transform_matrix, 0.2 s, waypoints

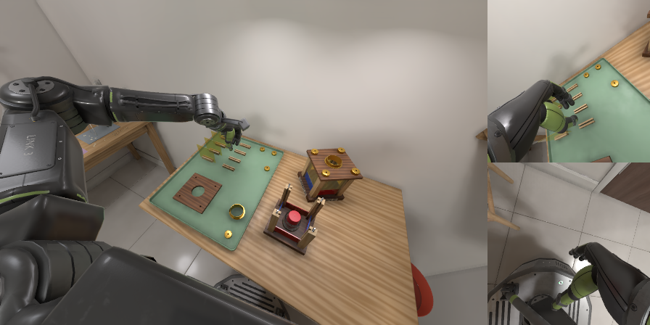R -63 -311 445, 37 52 -77, -37 -67 -64, 96, tips 15 -12 123, 21 106 124, 4 106 125, -13 107 122, -28 104 102. L 526 217 1004, -2 0 -100, -99 11 2, 20, tips 15 -30 125, 23 -64 125, 6 -65 125, -10 -40 66, -21 -39 60. Base. Head 19 48. Camera 94 26 1424, 63 22 -74, 32 -95 0
right matrix: 0.849 -0.375 0.373 -0.063 -0.525 -0.673 0.521 -0.311 0.055 -0.638 -0.768 0.445; gripper: 0.096; thumb: 0.015 -0.012 0.123; index: 0.021 0.106 0.124; middle: 0.004 0.106 0.125; ring: -0.013 0.107 0.122; little: -0.028 0.104 0.102
left matrix: -0.111 -0.994 -0.016 0.526 -0.994 0.111 0.004 0.217 -0.002 0.016 -1.000 1.004; gripper: 0.020; thumb: 0.015 -0.030 0.125; index: 0.023 -0.064 0.125; middle: 0.006 -0.065 0.125; ring: -0.010 -0.040 0.066; little: -0.021 -0.039 0.060
base: 0.000 0.000 0.000
head: 0.329 0.837

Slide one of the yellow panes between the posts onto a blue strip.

right matrix: 0.849 -0.374 0.373 -0.063 -0.525 -0.673 0.521 -0.311 0.056 -0.638 -0.768 0.445
left matrix: -0.122 -0.992 -0.009 0.533 -0.992 0.122 0.001 0.267 0.000 0.009 -1.000 0.990; index: 0.024 -0.064 0.125; middle: 0.006 -0.064 0.125; little: -0.022 -0.039 0.060
